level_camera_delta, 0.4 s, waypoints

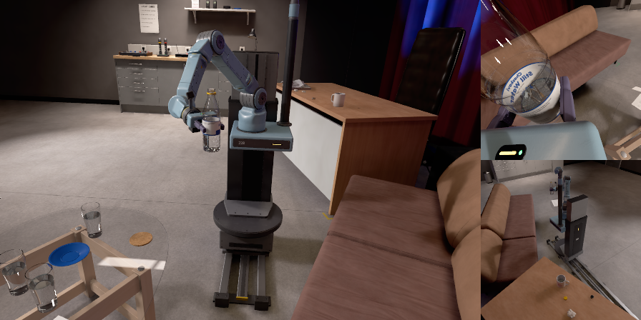R -110 301 1004, 53 19 -82, -84 0 -54, 59. Base. Camera 1290, 1 38 93, 100 -3 0

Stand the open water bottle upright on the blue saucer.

R501500500500500500497 B600499390
